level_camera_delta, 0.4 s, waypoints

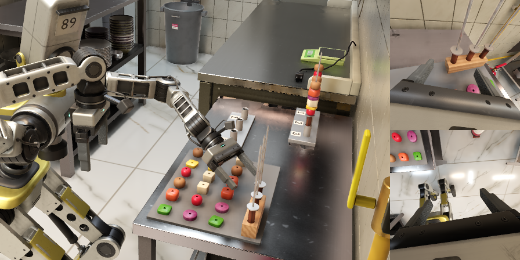R -203 536 902, 0 100 0, -14 0 -99, 110. L 173 720 1101, 65 47 -60, -68 0 -73, 94. Base. Camera 812, 2 46 89, 100 -5 0

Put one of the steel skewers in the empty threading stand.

R500500500 L537515470500500500488 B500500500
